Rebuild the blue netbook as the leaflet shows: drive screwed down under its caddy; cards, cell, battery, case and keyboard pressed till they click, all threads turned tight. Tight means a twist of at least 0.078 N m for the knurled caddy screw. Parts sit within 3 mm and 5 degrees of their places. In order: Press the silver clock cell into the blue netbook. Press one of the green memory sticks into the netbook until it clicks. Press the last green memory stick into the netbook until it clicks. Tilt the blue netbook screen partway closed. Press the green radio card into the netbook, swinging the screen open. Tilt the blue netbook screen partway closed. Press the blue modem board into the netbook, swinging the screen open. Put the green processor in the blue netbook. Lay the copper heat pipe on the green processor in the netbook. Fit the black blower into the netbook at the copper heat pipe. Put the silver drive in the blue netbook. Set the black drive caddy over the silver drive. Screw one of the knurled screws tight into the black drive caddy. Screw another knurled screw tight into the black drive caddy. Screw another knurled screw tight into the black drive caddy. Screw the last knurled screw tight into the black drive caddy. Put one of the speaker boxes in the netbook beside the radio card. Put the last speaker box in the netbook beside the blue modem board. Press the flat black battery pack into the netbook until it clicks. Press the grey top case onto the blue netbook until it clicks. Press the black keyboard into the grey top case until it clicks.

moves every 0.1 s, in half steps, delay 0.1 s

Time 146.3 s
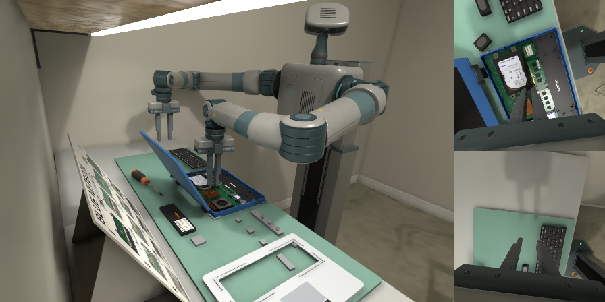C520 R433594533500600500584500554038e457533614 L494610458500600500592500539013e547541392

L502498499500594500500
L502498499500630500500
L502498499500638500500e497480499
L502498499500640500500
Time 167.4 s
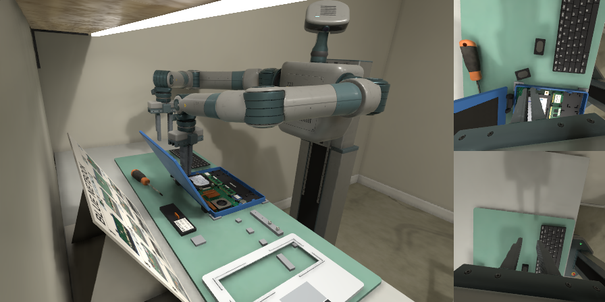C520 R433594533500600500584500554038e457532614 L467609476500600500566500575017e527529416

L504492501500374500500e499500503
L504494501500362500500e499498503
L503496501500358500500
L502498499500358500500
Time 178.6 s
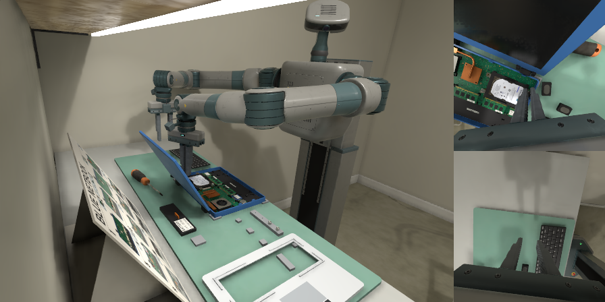C520 R433594533500600500584500554038e457532614 L467609476500600500413500550008e527530417

L502498499501640502500
L502498499501640502500e500498500
L502498499501640502500
L502498499501640502500
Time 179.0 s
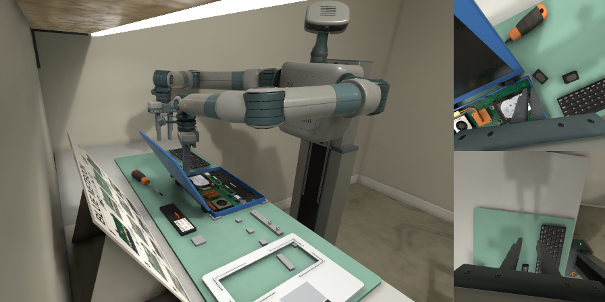C520 R433594533500600500584500554038e457532614 L467609476500600500479500598008e527529417

L502498499501640502500e499502503
L502498499500614500500
L502498499500570500500
hold
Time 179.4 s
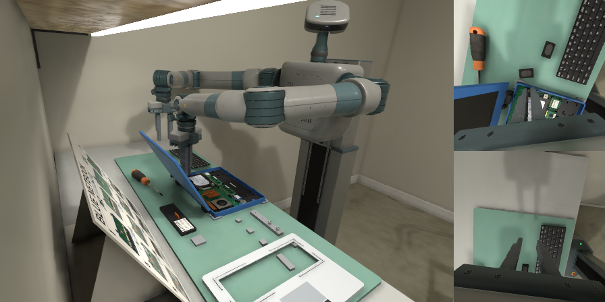C520 R433594533500600500584500554038e457532614 L467609476500600500557500582008e527529417

hold
hold
hold
L502494499501454502510
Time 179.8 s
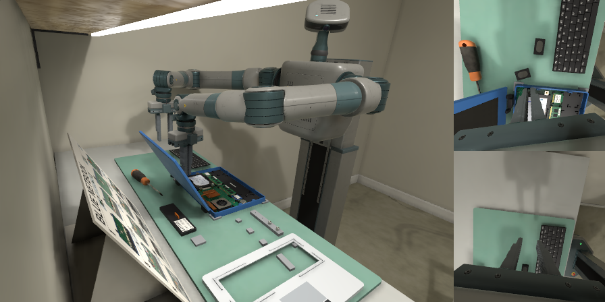C520 R433594533500600500584500554038e457531614 L467609476501600500567500574008e527529417

L502490499499406503505e500498500
L502490499500372500500e500496500
L504494499500362500500e496496506
L504498501500362500500
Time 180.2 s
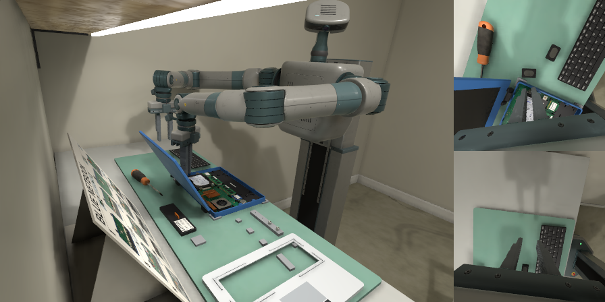C520 R433594533500600500584500554038e457532614 L467608476500600500530500596013e527528416

L504498501500360500500
L504500501500360500500e499504503
L502498499500360500500
L502498499500360500500
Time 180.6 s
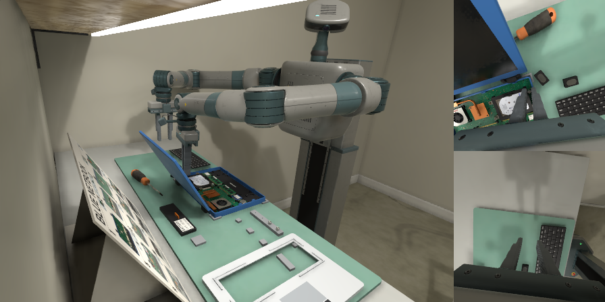C520 R433594533500600500584500554038e457532614 L467608476500600500449500586013e527529416

L502496499500360500500
L504498499500360500500e499504503
L504498499500362500500
L503498501500362500500e498500505
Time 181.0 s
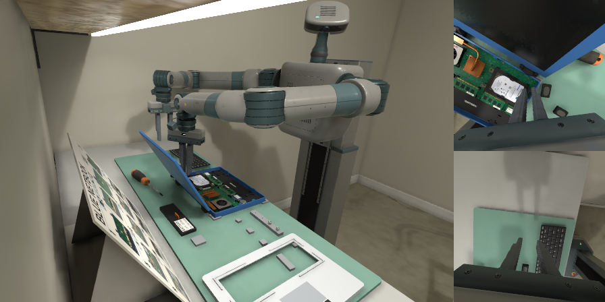C520 R433594533500600500584500554038e457532614 L467608476500600500402500519013e527529416

L503498501500360500500
L503498501500360500500e498502505
L502498499500360500500
L502498499500360500500e499500503
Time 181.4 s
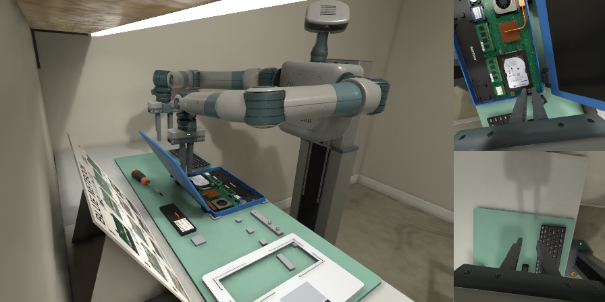C520 R433594533500600500584500554038e457532614 L467608476500600500420500440013e527529416

L504498499500360500500
L504498499500360500500
L502498499500362500500
L502498499500362500500e501506502
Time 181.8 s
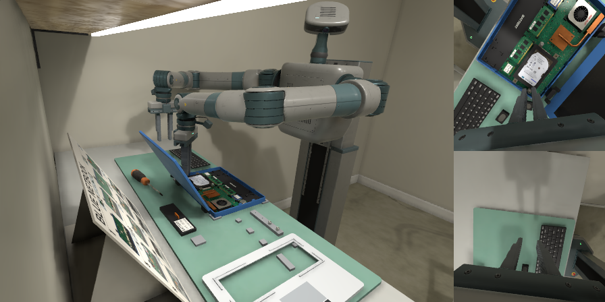C520 R433594533500600500584500554038e457533614 L467608476500600500491500400013e527529416

L503498501501360502500
L504498501501360502500e499502503
L504498499501360502500
L502498499502360499500e499504503
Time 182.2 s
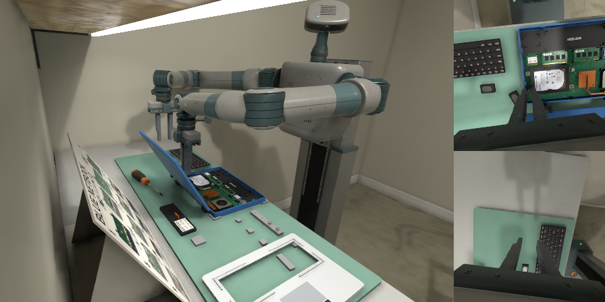C520 R433594533500600500584500554038e457532614 L467608476500600500568500427013e527530417

L502502499502360499500
L502506499500362500500
L502506499500394500500e498508505
L504502499500440500500
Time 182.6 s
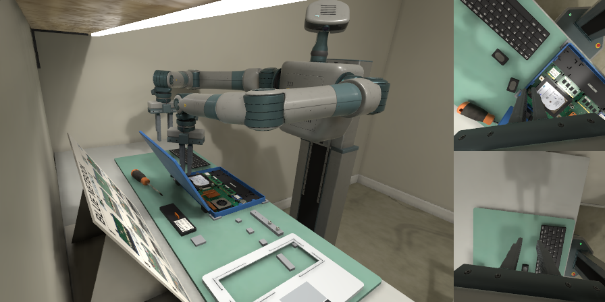C520 R433594533500600500584500554038e457532614 L467609476500600500600500502013e527531416

L504500499
hold
hold
L503498501501546502487
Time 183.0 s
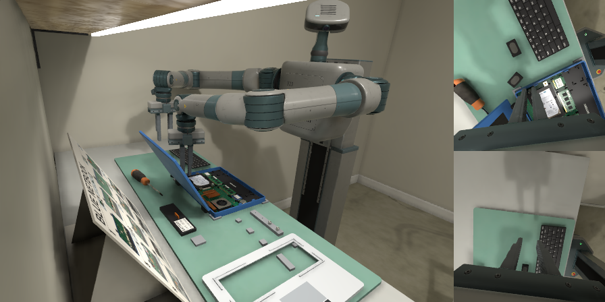C520 R433594533500600500584500554038e457532614 L467609476500600500596500528013e527531416

L503498501501594502500
L503498501500628500500
L502498499500638500500e496494506
L502498499500638500500
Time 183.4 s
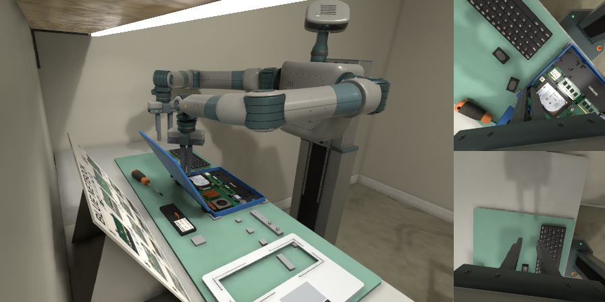C520 R433594533500600500584500554038e457532614 L467609476500600500599500486008e527532416

L502498499501640502500
L502498499500640500500
L502498499500640500500e498500505
L502498499498640501500
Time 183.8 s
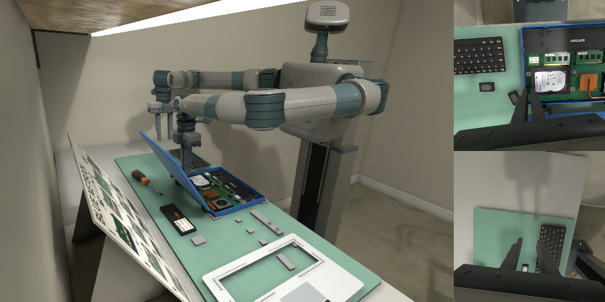C520 R433594533500600500584500554038e457532614 L467609476500600500555500417008e527531416

L504498499501638502500
L504498499501638502500e497494503
L504498499500640500500
L504498499498640501500
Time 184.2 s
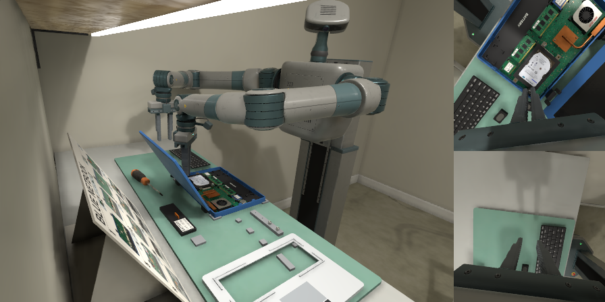C520 R433594533500600500584500554038e457532614 L467609476500600501476501403008e527530416

L504498499498640501500
L504498499501640502500e500500500
L504498499500640500500
L502498499500640500500
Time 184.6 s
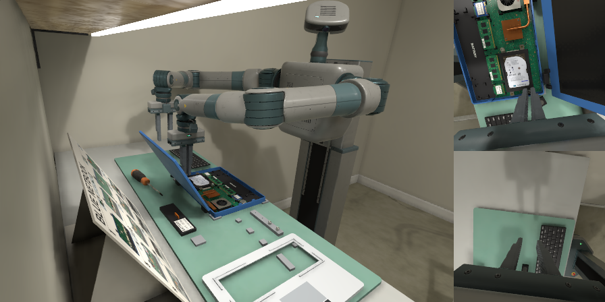C520 R433594533500600500584500554038e457532614 L467609476500600500411500454008e527530416

L502498499498638501500e498498505
L502498499501638502500
L502498499501640502500
L501498497501640502500e500500500
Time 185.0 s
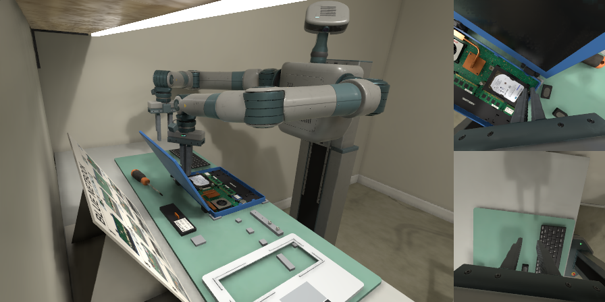C520 R433594533500600500584500554038e457532614 L467609476500600500406500535008e527529417

L501498497501640502500
L502498499501640502500
L502498499499640503500e499498503
L502498499500496500500
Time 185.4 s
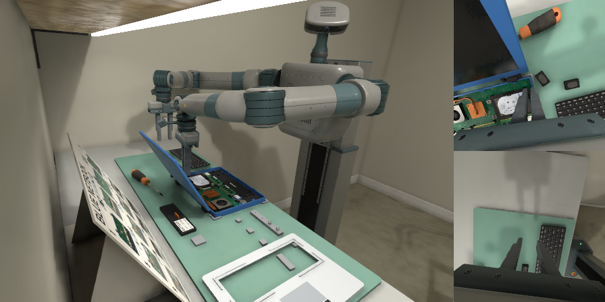C520 R433594533500600500584500554038e457533614 L467609476500600500463500593008e527529416

hold
hold
hold
hold
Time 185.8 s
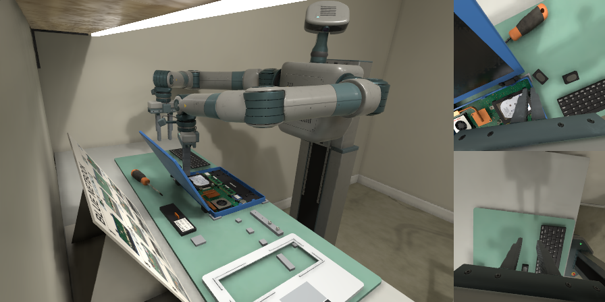C520 R433594533500600500584500554038e457532614 L467609476500600500465500593008e527529417

L502500499501522502500
L502500499501548502500
L502500499499568503500
L502500499500574500500
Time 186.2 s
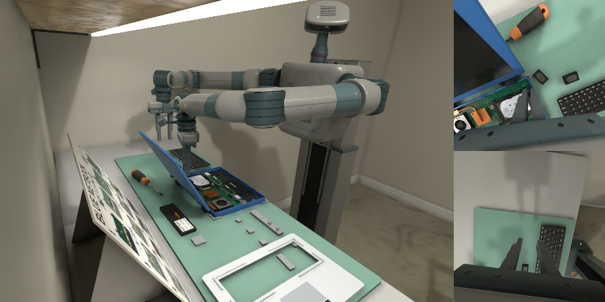C520 R434594533500600500584500554038e457532614 L467609476500600500472500596008e527529416

L502500499500576500500
L504500499500576500500e499500503
L504500499501574502500
L504500499500574500500
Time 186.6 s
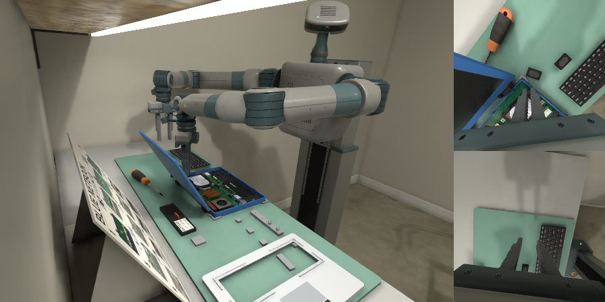C520 R433594533500600500584500554038e457532614 L467609476500600500522500598008e527529416

L504500499500574500500
L502500499500570500500
L502500499500550500500
hold
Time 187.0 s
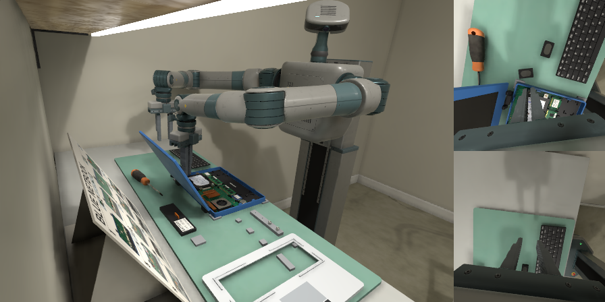C520 R433594533500600500584500554038e457532614 L467609476500600500556500583008e527530416

L502500499500510500500
hold
hold
L502500499500500500510
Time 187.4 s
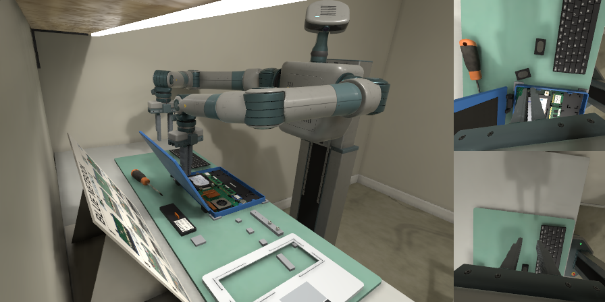C520 R433594533500600500584500554038e457532614 L467609476500600500566500575008e527530416

L502500499500500500504
L502496499
L504478501501498502500
L508458497499490503500e501470496
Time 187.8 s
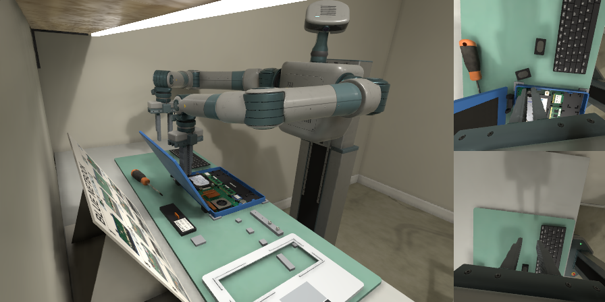C520 R433594533500600500584500554038e457532614 L467609476500600500566499575012e527530417

L522450484499464503500e510466480
L540456469500434500500e523468462
L559470451502402499500e538478440
L570484439502382499508e547488430
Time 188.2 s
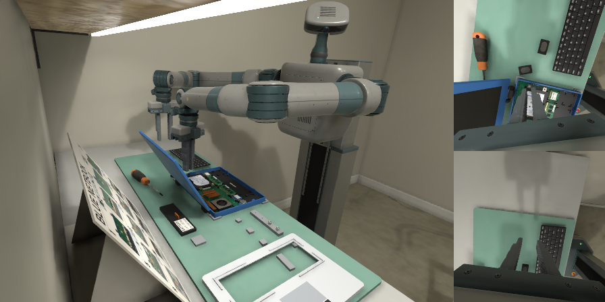C520 R433594533500600500584500554038e457532614 L470602474499600500552501586012e529525413

L577492430500370500500e557492422
L582496426499368498500e562496423
L585498423501366497500e568494423
L586498420501366497500
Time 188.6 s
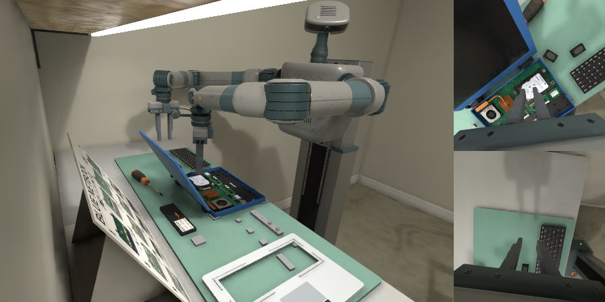C520 R433594533500600500584500554038e457532614 L482601463499600500481500598020e539522399

L588500418502366499500
L587498416500368500500
L587498416499368498500e588500431
L586498414501366497500e594494435
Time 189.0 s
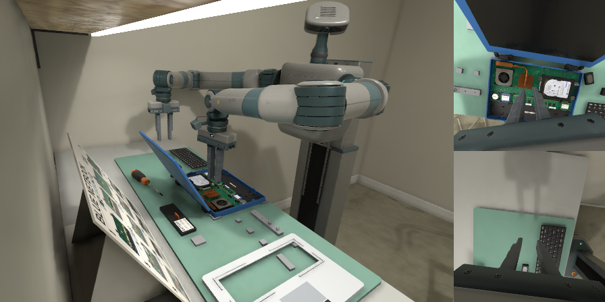C520 R433594533500600500584500554038e457533614 L497601449499600500416499554020e553522385

L583498417501366497500
L581500418501366497500
L578498421499368498500
L577500424499368498500
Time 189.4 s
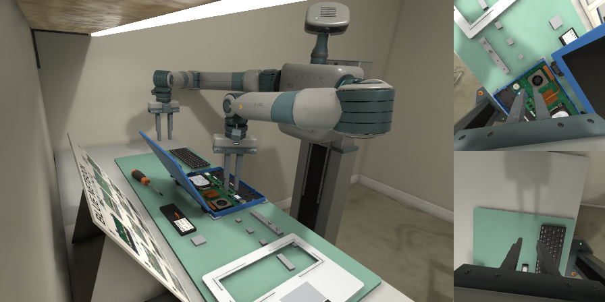C520 R433594533500600500584500554038e457533614 L511601434499600500403499477020e570521374

L575500429499368498500e593502463
L570500433502366499500e594502467
L566498436500366500500e588500473
L563500439500366500500e589502475
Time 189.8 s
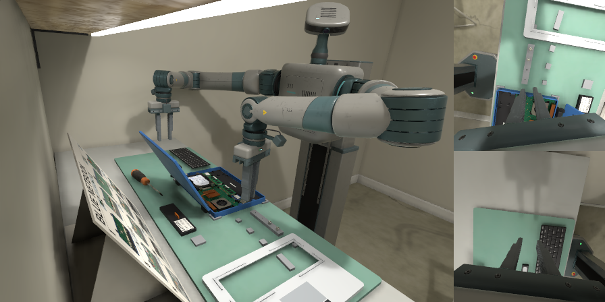C520 R434594533500600500584500554038e457533614 L523601422499600500448500414020e588522367

L560508443499368498500
L555516446502374499500
L545528459502396499500
L532536472500424500500
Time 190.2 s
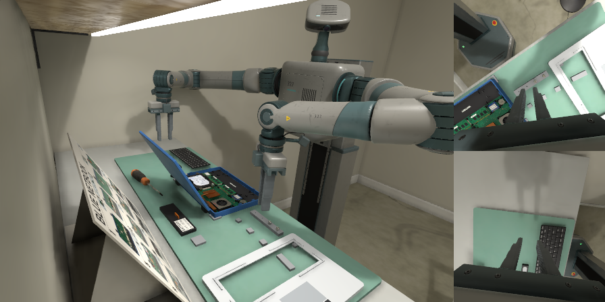C520 R434594533500600500584500554038e457532614 L534602411499600500525500403020e603523363

L518530485499458498500
hold
hold
hold
